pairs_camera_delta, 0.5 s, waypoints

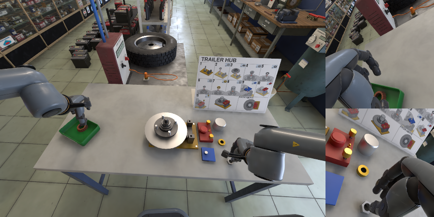R 297 195 560, 0 67 74, 45 -67 60, 15, tips 17 31 124, 25 62 126, 6 62 125, -13 40 66. L -320 29 564, 0 65 76, 29 73 -62, 29, tips 18 -16 108, 27 -78 109, 6 -44 75, -13 -40 66. Head -2 49. Camera 1480, 0 -66 -75

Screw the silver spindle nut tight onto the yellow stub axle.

R: position x=+3 y=+35 z=+39 rotation rx=+0.3 ry=-5.2 rz=-5.9 grip=+23 thumb thumb_x=+0 thumb_y=-12 thumb_z=-1 index index_x=+1 index_y=+11 index_z=-1 middle middle_x=+0 middle_y=+11 middle_z=-1 ring ring_x=+0 ring_y=+0 ring_z=+0 | L: position x=+0 y=+0 z=+0 grip=+1 thumb thumb_x=+0 thumb_y=+1 thumb_z=+0 index index_x=+0 index_y=+0 index_z=+0 middle middle_x=+0 middle_y=+0 middle_z=+0 ring ring_x=+0 ring_y=+0 ring_z=+0
